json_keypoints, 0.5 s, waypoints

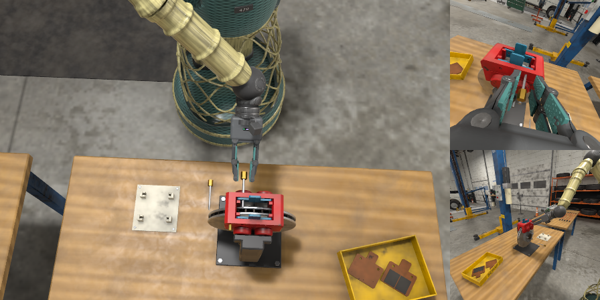R 744 -135 306, 83 -24 -51, -28 -96 0, 28. Base. Camera 1100 -262 1435, -35 8 -93, 23 97 -1
{"arm": {"points": [644.3, -106.2, 366.6, 750.3, -111.8, 305.9, 737.0, -157.9, 305.8]}, "base": [0.0, 0.0, 0.000]}

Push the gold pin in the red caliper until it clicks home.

{"arm": {"points": [614.4, -98.6, 361.5, 719.9, -103.1, 299.7, 707.1, -149.3, 299.7]}}
